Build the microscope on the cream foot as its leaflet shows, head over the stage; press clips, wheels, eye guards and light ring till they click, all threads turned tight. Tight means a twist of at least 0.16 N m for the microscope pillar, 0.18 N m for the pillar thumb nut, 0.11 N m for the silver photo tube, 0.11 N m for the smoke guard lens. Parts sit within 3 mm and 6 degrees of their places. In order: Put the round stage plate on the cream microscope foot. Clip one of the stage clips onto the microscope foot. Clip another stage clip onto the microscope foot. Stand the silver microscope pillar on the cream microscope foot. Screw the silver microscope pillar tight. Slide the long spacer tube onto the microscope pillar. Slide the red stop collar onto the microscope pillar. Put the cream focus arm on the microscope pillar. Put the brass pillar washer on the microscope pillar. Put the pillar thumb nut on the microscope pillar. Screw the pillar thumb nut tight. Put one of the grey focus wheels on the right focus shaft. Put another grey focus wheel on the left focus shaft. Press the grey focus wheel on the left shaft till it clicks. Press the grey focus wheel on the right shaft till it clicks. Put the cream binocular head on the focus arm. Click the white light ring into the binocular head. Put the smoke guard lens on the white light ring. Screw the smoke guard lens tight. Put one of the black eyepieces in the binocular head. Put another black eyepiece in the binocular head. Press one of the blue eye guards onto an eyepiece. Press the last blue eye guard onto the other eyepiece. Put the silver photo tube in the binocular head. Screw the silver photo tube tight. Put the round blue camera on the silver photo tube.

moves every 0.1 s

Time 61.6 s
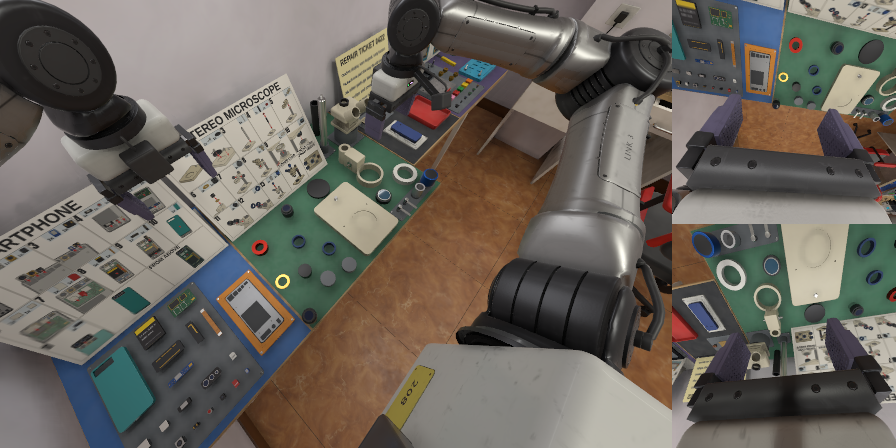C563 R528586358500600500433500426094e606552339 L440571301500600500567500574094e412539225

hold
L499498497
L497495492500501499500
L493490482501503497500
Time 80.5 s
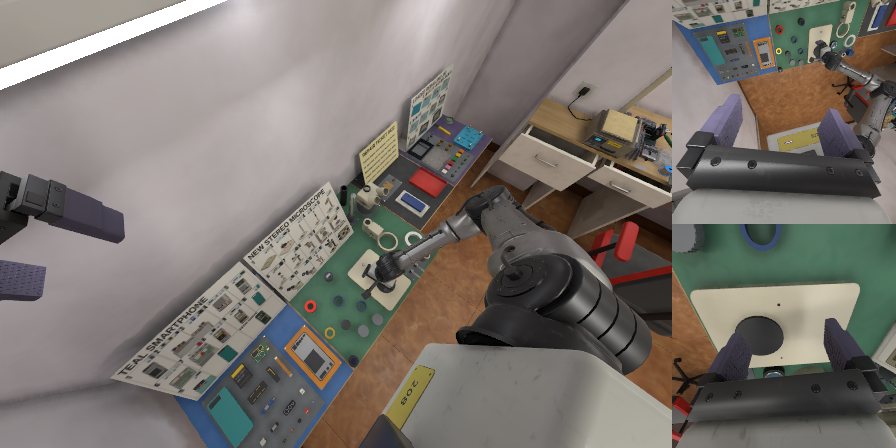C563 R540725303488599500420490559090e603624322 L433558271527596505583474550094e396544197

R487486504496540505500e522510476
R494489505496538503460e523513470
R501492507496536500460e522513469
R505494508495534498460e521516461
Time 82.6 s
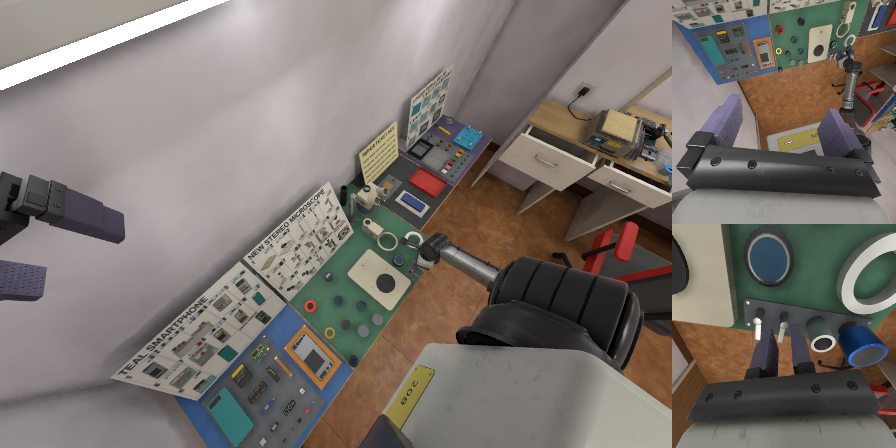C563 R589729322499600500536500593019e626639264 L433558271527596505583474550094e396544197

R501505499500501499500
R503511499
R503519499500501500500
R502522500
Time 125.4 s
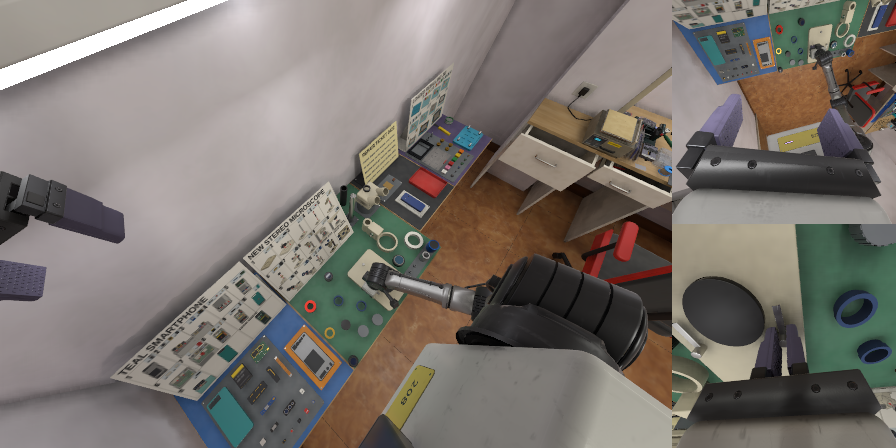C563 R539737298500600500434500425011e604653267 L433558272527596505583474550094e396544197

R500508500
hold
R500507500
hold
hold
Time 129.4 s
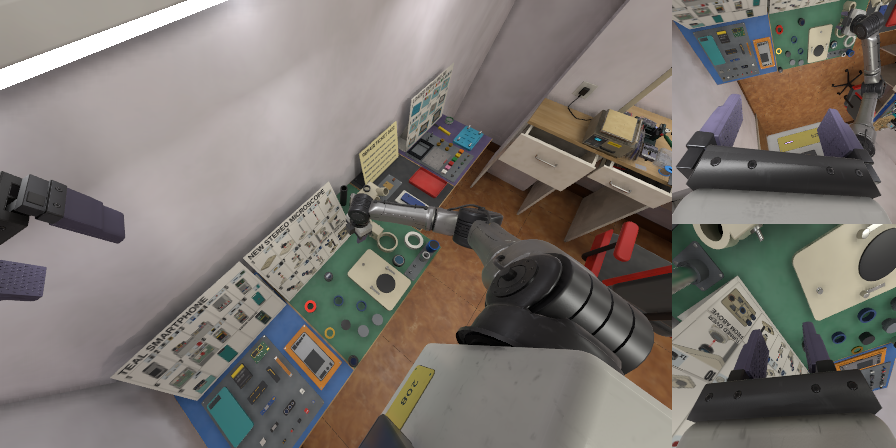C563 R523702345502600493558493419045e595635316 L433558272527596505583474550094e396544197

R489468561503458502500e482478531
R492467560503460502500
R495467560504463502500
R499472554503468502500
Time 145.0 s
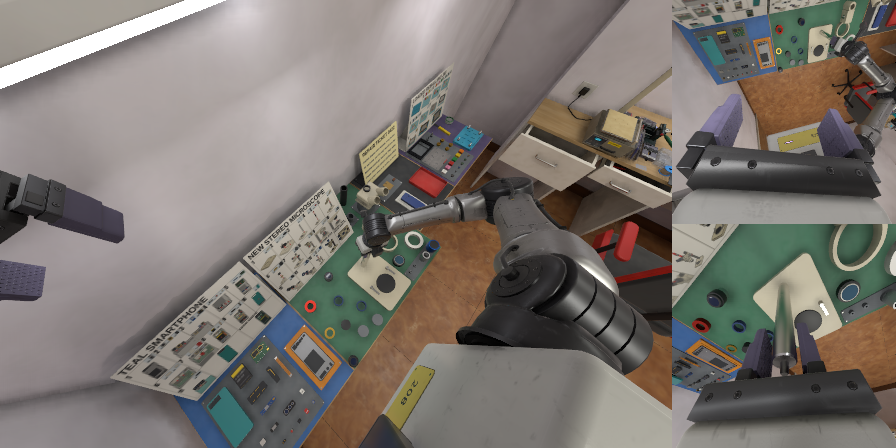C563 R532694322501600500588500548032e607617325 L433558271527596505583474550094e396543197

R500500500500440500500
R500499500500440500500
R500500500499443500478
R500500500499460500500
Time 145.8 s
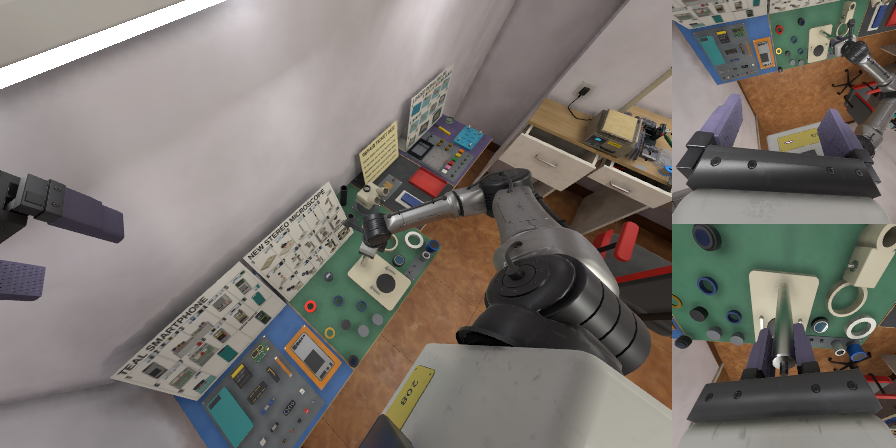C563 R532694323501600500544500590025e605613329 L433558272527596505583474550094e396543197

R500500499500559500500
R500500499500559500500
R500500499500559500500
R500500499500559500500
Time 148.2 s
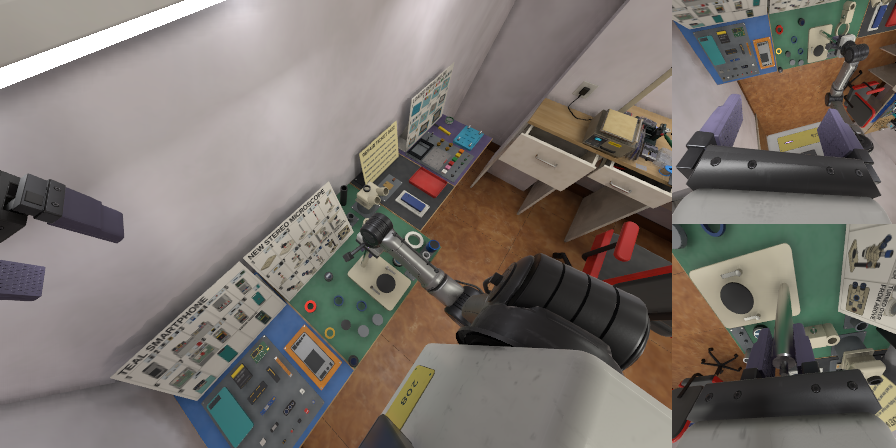C563 R532695322501600500436500577025e591658267 L433558272527596505583474550094e396543197

R499500499500559500500
R499500499500559501500e456508467
R499500499500559501500
R499500500500558501500
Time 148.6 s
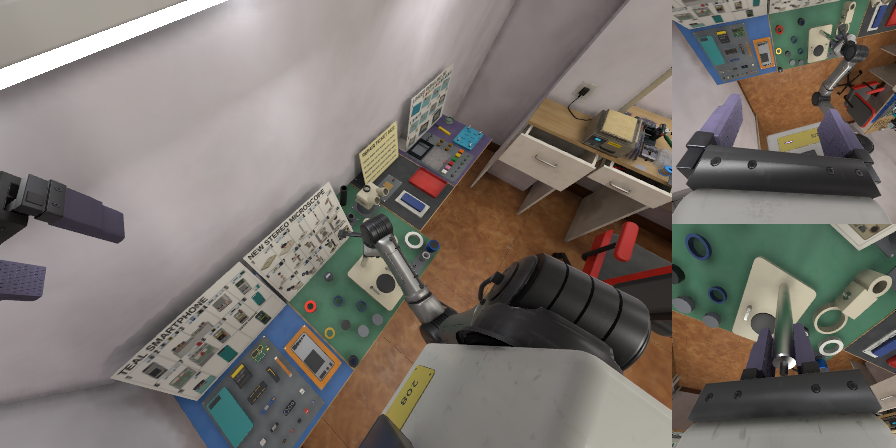C563 R532695322501600500514500599025e573662253 L433558271527596505583474550094e396544197

R499500499500559500500e450500475
R499500499500559500500e454497480
R499500499500555500510e467497487
R499500499500539500507e484498494
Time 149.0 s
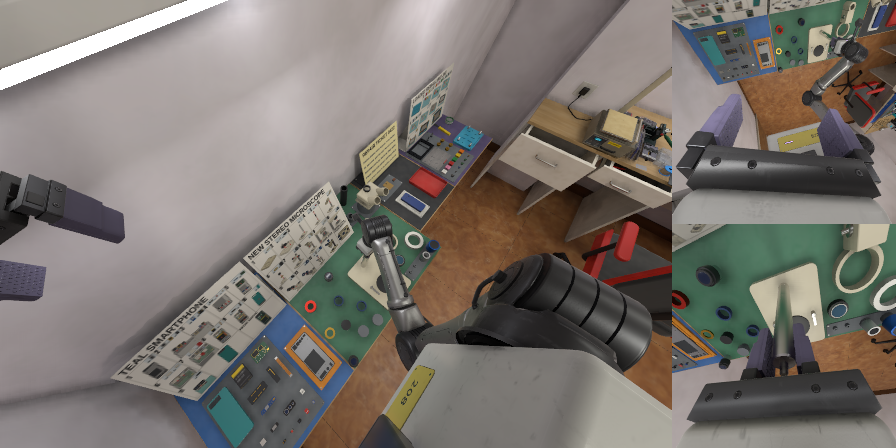C563 R532695322501600500576500565025e555661245 L433558272527596505583474550094e396544197

R500500499500521501500e496500498
R499500499500508500500
R499500499500502500500
hold
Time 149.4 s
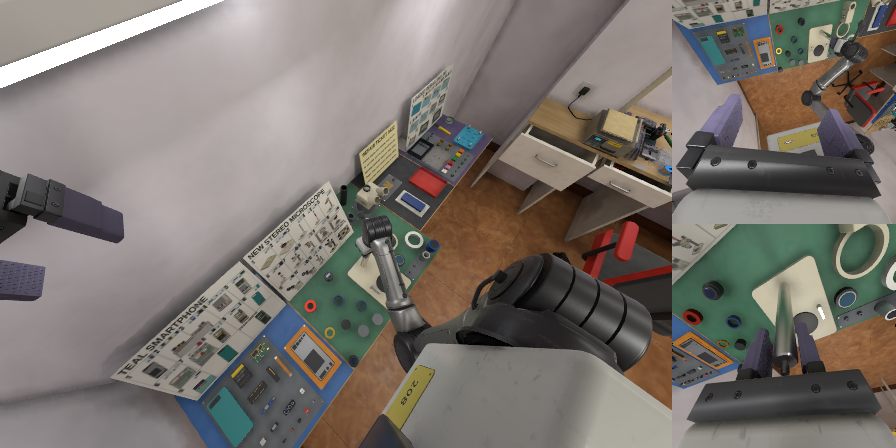C563 R532695322500600499587500549032e554661245 L433558272527596505583474550094e396543197

hold
hold
hold
R500499501500476500500e522502507
R500499501500453500500
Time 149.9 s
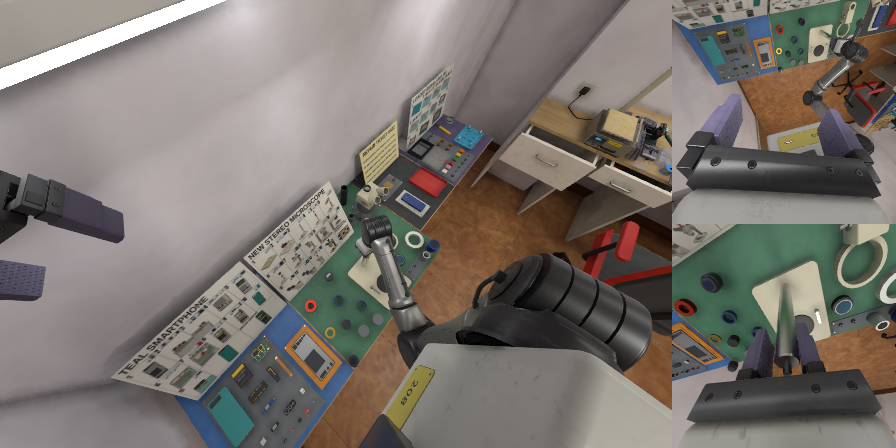C563 R532695322500600500575500567032e556662246 L433558271527596505583474550094e396544197

R502500501500442500500e551502521
R501501499500441500500
R500500499500441500500e550497528
R500500500500440501500
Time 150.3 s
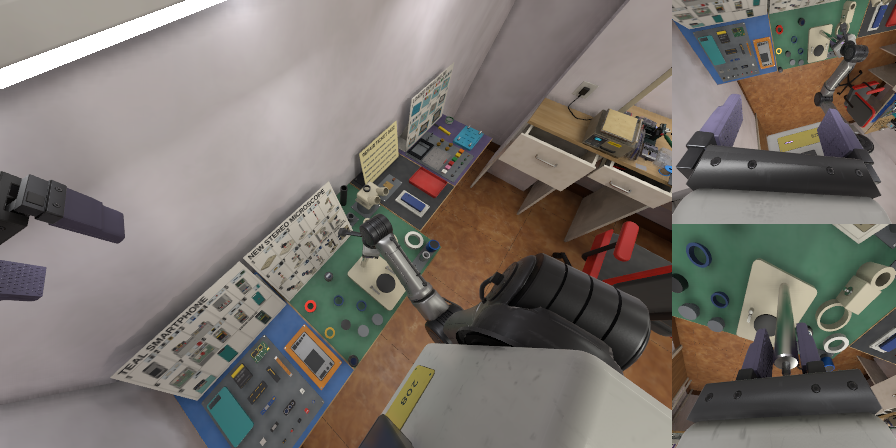C563 R532695322501600501501499600032e577662255 L433558271527596505583474550094e396544197

R500500501499440501500
R500500500499441500500e542487537
R500500500500441500500
R501500500500441500500
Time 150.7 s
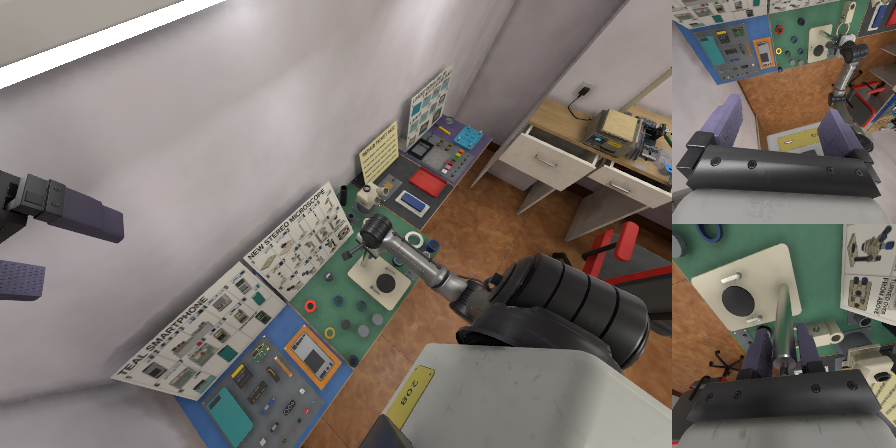C563 R532695322501600501425500567032e594657270 L433558272527596505583474550094e396543197

R500500500499441501500
R500499500499441500500
R500499501500441500500
R500500500500441500500
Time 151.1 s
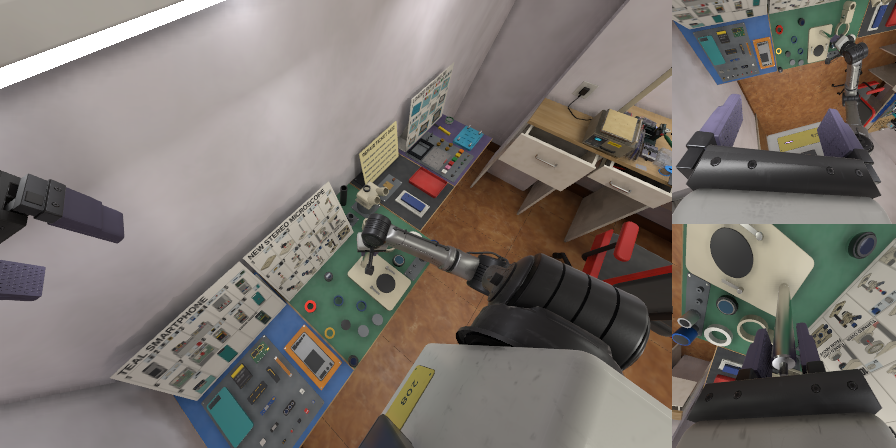C563 R532695322501600501400501499032e605648286 L433558272527596505583474550094e396543197

R500500500499441500500
R500499500499441500500
R500499501499441501500
R500500500499441501500
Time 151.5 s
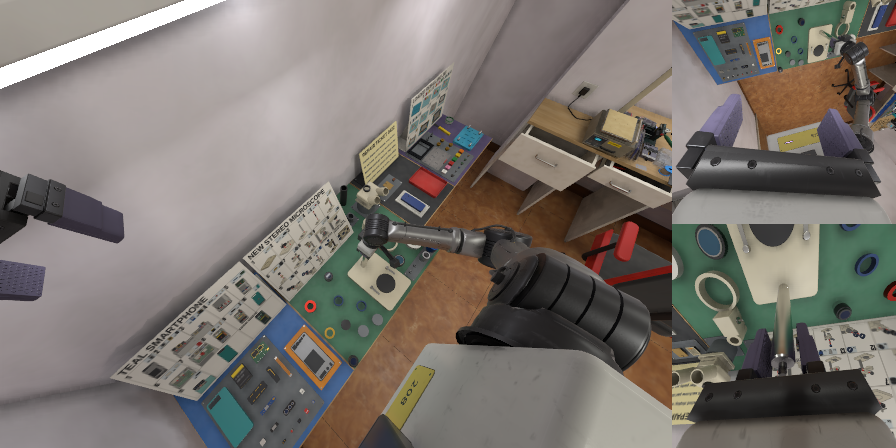C563 R532695322500600500443500418032e610637302 L433558271527596505583474550094e396543197

R500500500500441500500
R500500500500442500500
R500500500500442500500
R500500500500441500500
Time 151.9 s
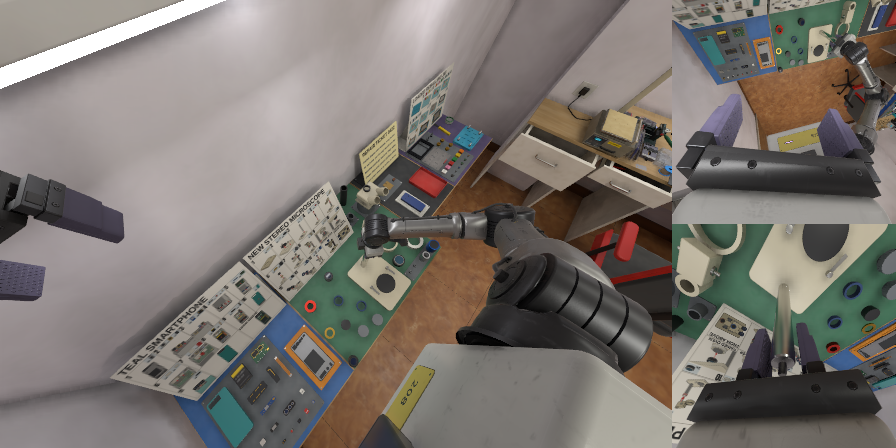C563 R532695322500600500513500401032e610628313 L433558272527596505583474550094e396543197

R500499500500441500500
R500499500499441500500
R500500500499441500500
R500500500500441500500
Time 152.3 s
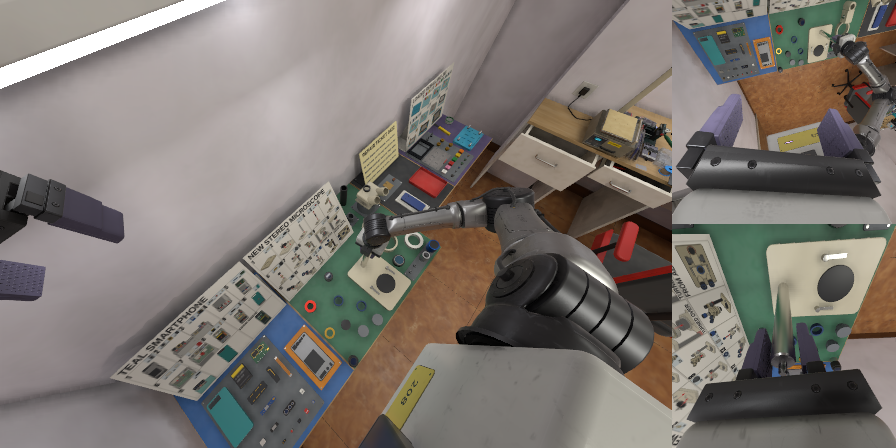C563 R532695322500600500588500453032e609621321 L433558271527596505583474550094e396543197

R500500500500441500500
R500500500500441500500
R500500501500441500500
R500500500500445500479
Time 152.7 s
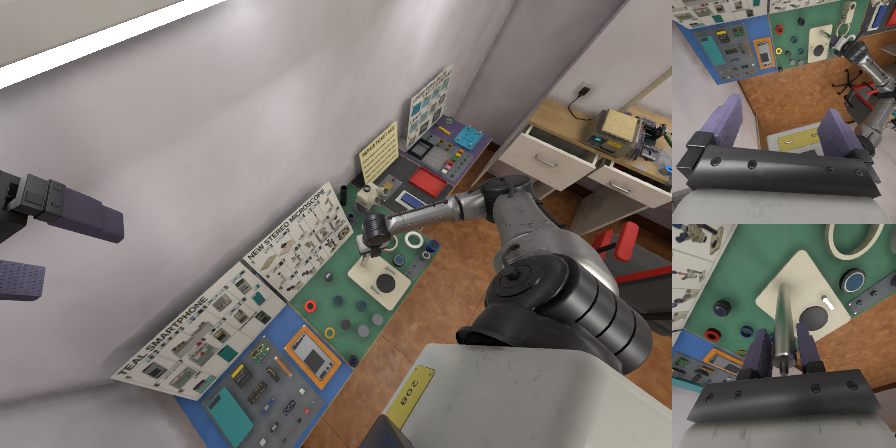C563 R532695322500600500594500534032e607616326 L433558271527596505583474550094e396543197

R500500500499461500500
hold
R500500500500515500500
R500500500500542500500e505509491
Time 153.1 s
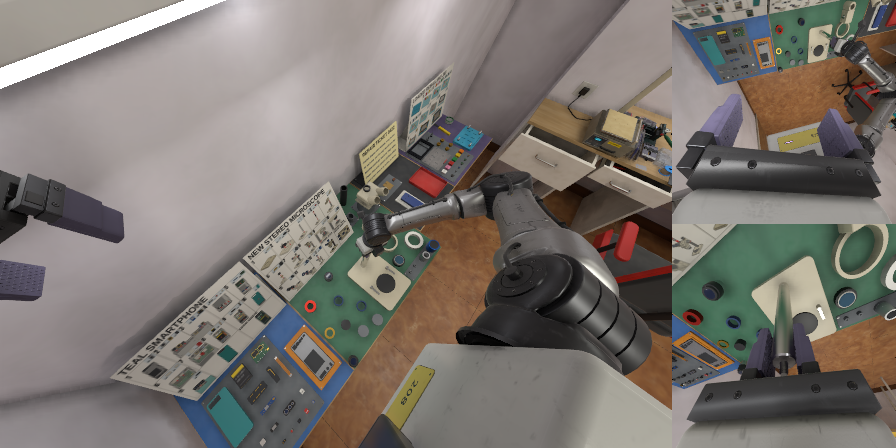C563 R532695322500600499587500549025e606615328 L433558272527596505583474550094e396543197

R499500500500556500500
R500500500501559500500
R500500500500559500500
R500500500500559500500
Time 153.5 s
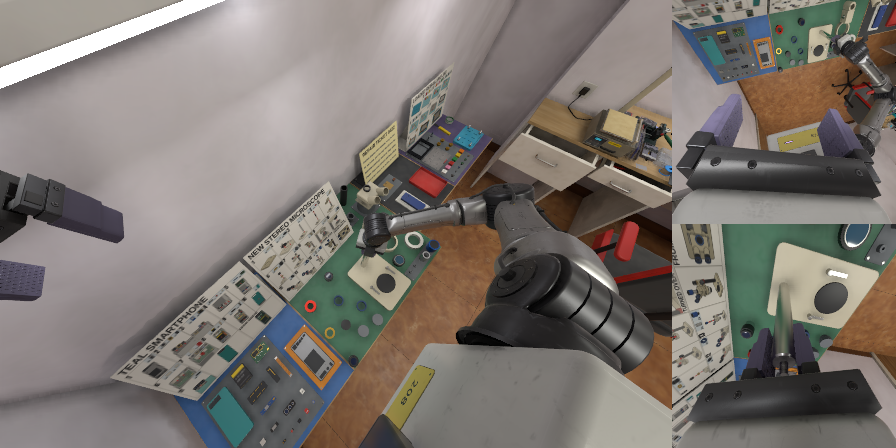C563 R532695322500600499595500469025e608619323 L433558271527596505583474550094e396543197

R500500500500558500500
R500500500500558500500
R500500500500559500500e504517481
R500500500500559500500
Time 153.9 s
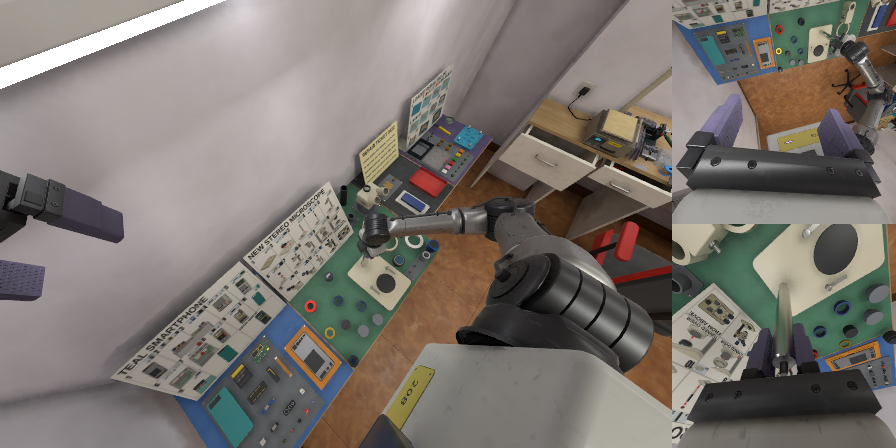C563 R532695322499600500531500405025e610625317 L433558271527596505583474550094e396543197

R500500499500559500500
R500500499500558500500
R500500499500558500500
R500500499500559500500
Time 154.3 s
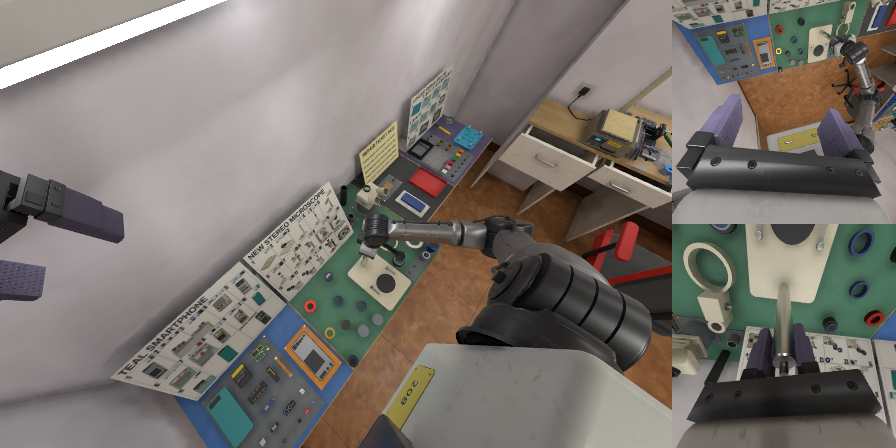C563 R532695323500600500450500413025e611633307 L433558272527596505583474550094e396544197

R500500499500559500500
R500500499500558500500
R500500499500558500500e491527462
R500500498500558500500
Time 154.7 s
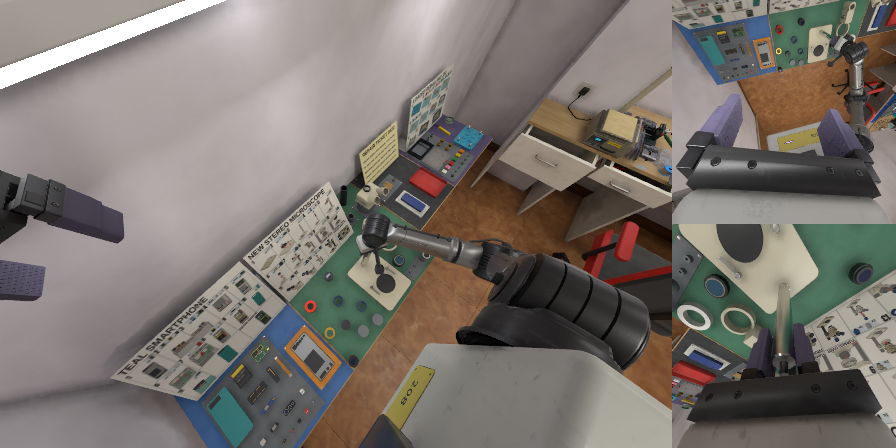C563 R532695323500600501402500479025e608643294 L433558271527596505583474550094e396543197

R500500498500559501500
R499500498500558501500
R499500498500558501500
R499499499500558501500
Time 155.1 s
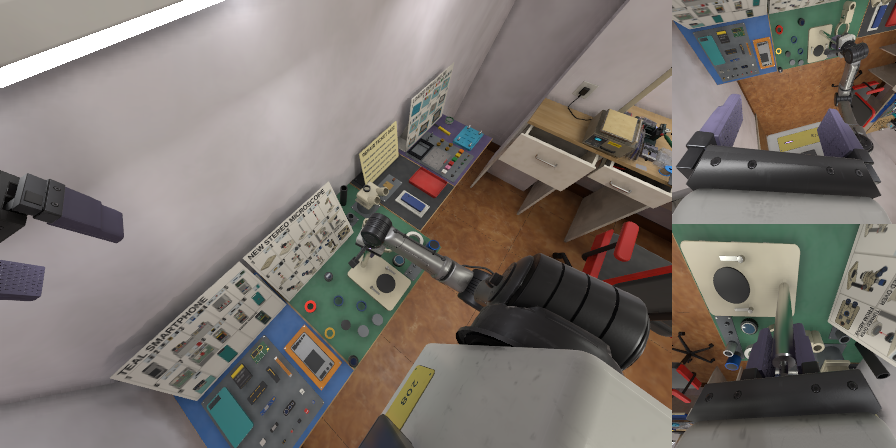C563 R532695323501600500419500559025e600653277 L433558272527596505583474550094e396543197

R499499499500559501500
R499499499500559501500e464516462
R499499499500558501500
R499499499500558501500
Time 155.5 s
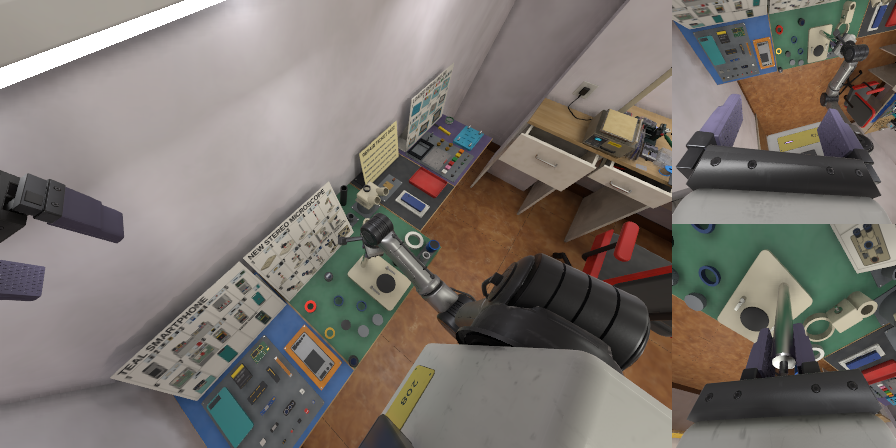C563 R532695323500600500488500599024e585660261 L433558272527596505583474550094e396543197

R498499499500559500500e453508468
R498500499500559499500
R499500499500551499500
R499500499500541500500e466500484
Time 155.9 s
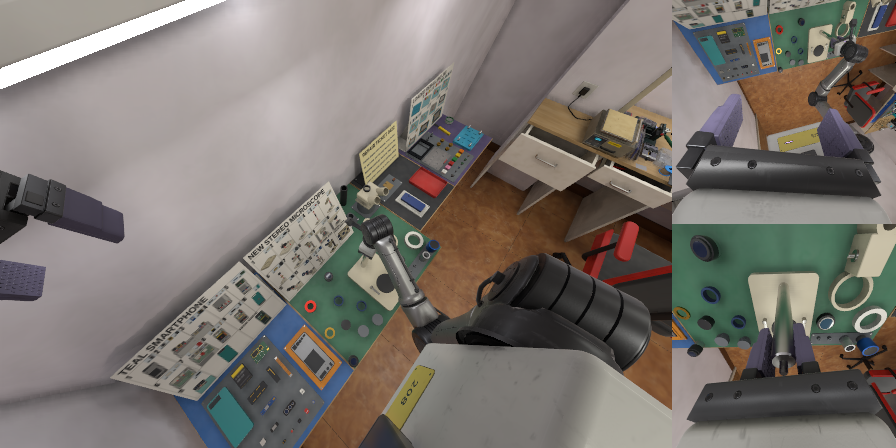C563 R532695322500600500560500580024e567662249 L433558272527596505583474550094e396544197

R498500500500530500500
R498500500500521500500
R498500500500512500500
hold
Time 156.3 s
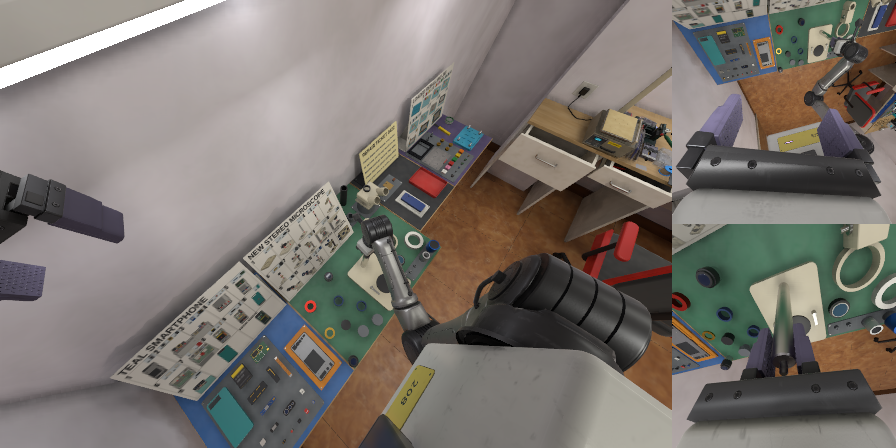C563 R532695322501600500578500563025e559662246 L433558272527596505583474550094e396544197

R499500500
hold
R499500500500501500510
hold
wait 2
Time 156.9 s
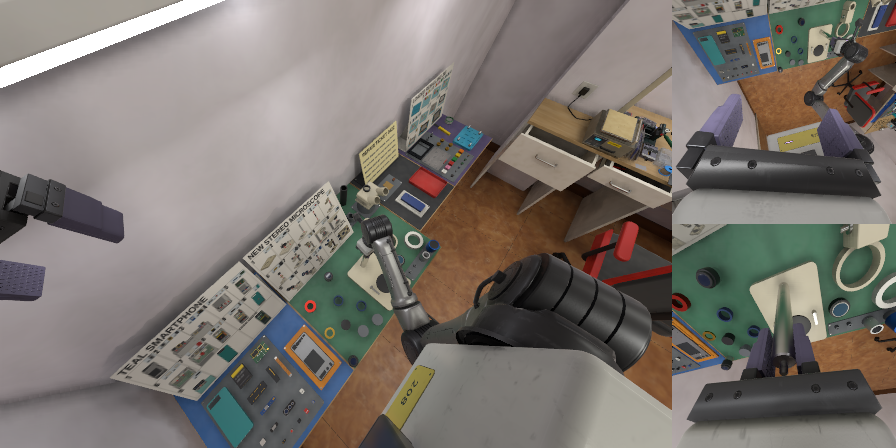C563 R532695322501600500578500563029e559662247 L433558271527596505583474550094e396543197

hold
hold
hold
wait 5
R500495500
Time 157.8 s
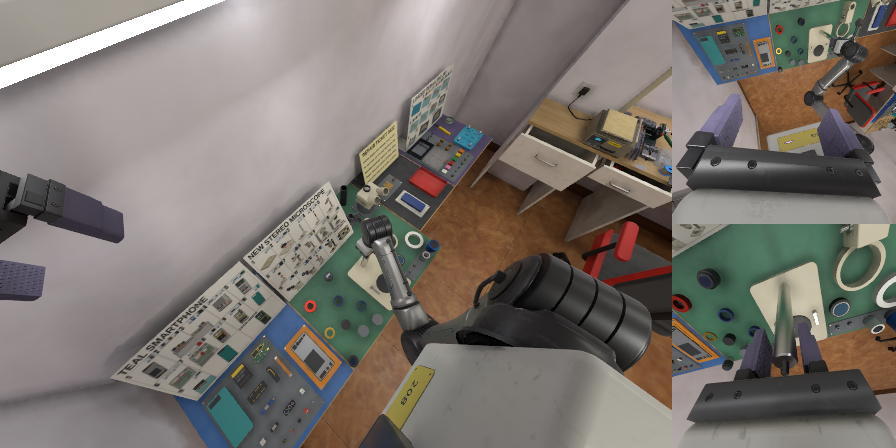C563 R532695322501600500578500562035e559662246 L433558272527596505583474550094e396543197

R500488500
R500478500
R500470502500499500500e492500505
R502467507501494500500e489500510
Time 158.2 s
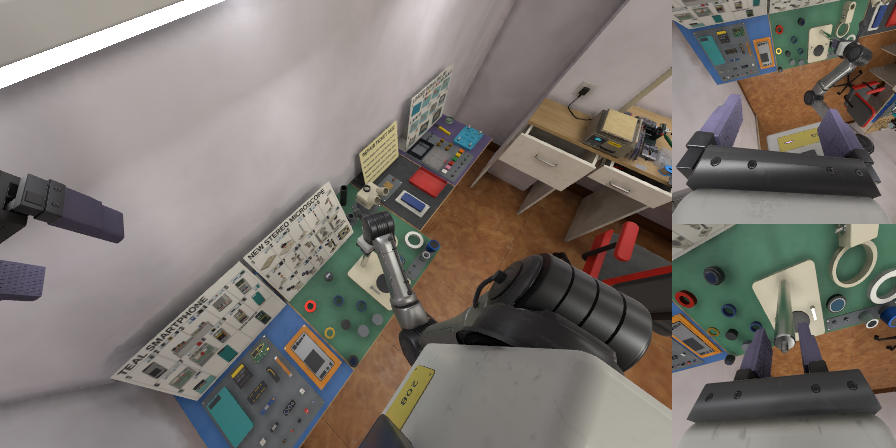C563 R532687322500600500578500563035e557662248 L433558271527596505583474550094e396543197

R505468515503488500500e483500513
R509473525505477499500e484500519
R510476532508468498500e494500526
R510479536510461496500e517502532
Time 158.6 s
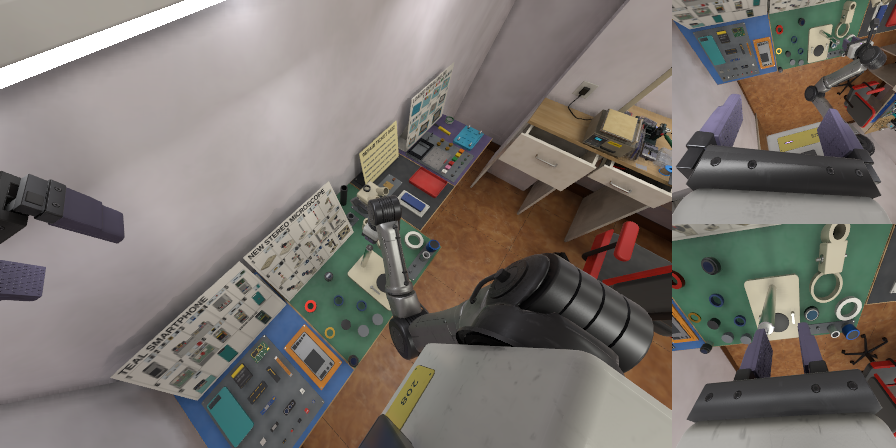C563 R535675332500600507556494583035e552662255 L433558272527596505583474550094e396544197

R509482536510457495514e535502536
R506486533510455493500e543499535
R503488530511456492500e544496532
R501491526511457491500e544494529
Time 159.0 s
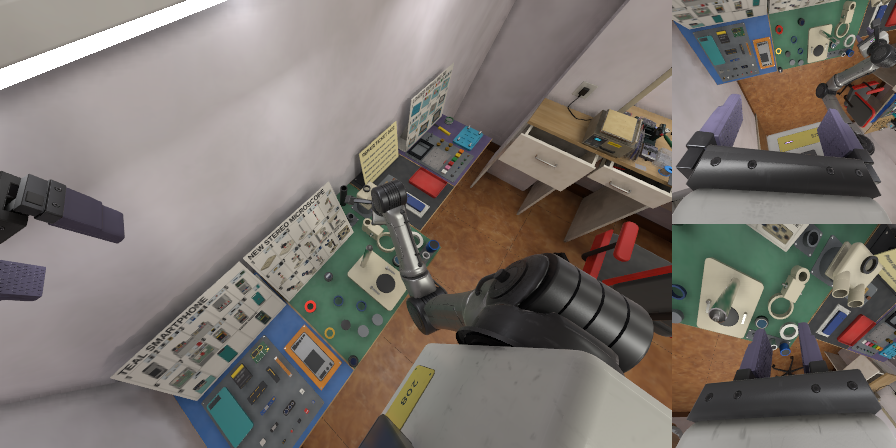C563 R537669345501598522496478597039e568662269 L433558271527596505583474550094e396544197

R500493525510457490500e544491529
R499494524510457488500
R498495522511458487500
R497498520511458485500
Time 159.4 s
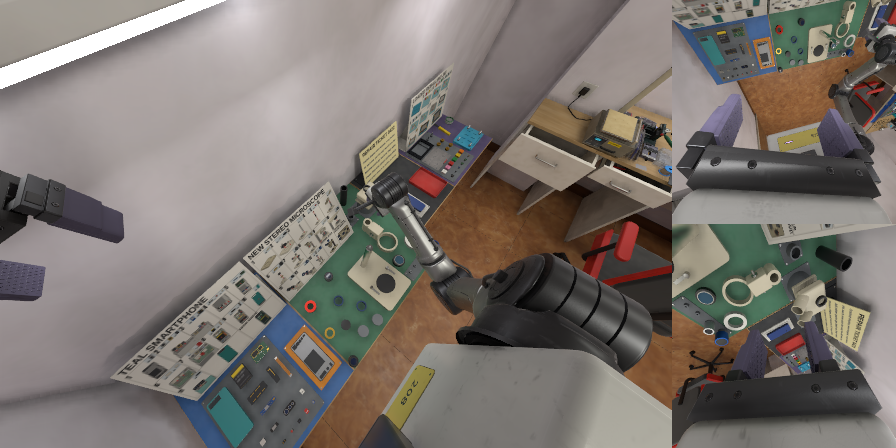C563 R537666355499593536437471572049e585657281 L433558272527596505583474550094e396544197

R496499520511458484500
R495500520511459483500e536476529
R494501518511459482500e534474530
R494502517511460481500e530472530
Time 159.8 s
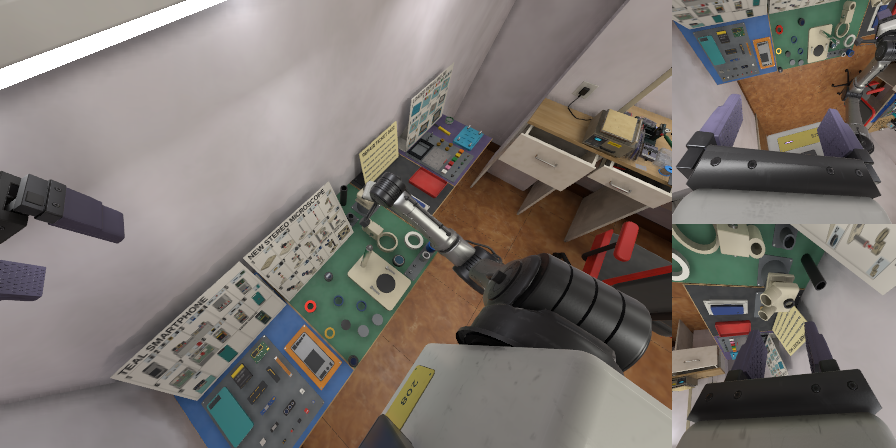C563 R535666363496587549403485519049e600648293 L433558272527596505583474550094e396544197

R494504516511460480500
R493504516511461478500
R493505514511462477500
R492506514511463477500
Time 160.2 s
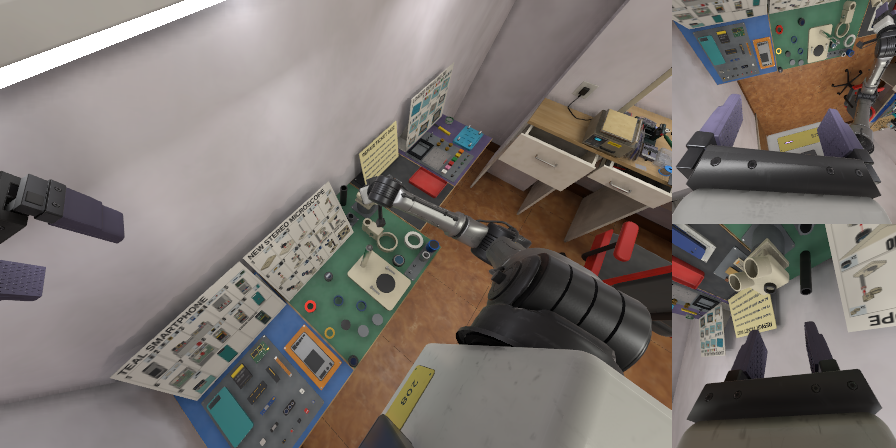C563 R533668369493581558405513470049e609636305 L433558272527596505583474550094e396544197

R492508514511463476500
R492509513511463475500
R491509513512464474500
R491511513512465473500
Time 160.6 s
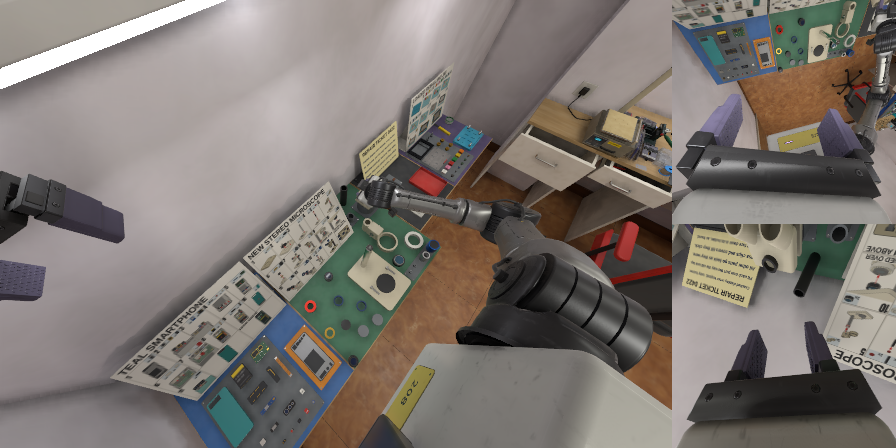C563 R530671375488575565443549433049e610626315 L433558272527596505583474550094e396544197

R491513513512465472500
R491514514511466472500
R490515513511467471500
R490516513512467471500
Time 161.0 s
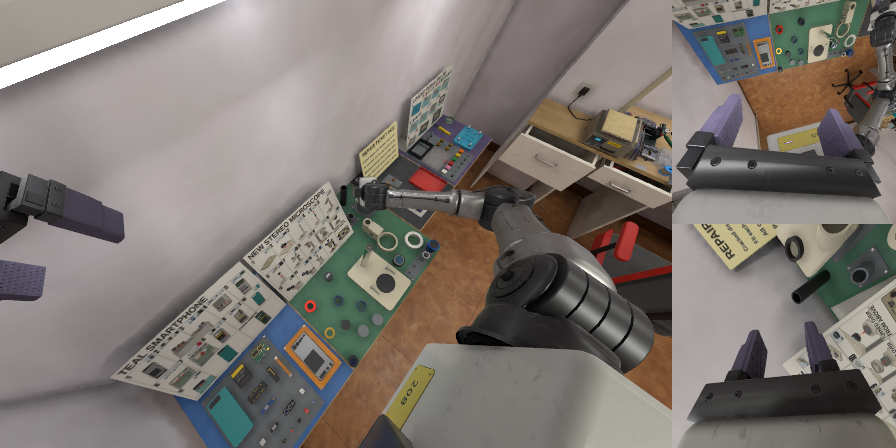C563 R525677381483569570512572432049e607621322 L433558272527596505583474550094e396543197

R490518512512467470500
R491519513512468469500
R490519512512468469500
R490520512512469469500
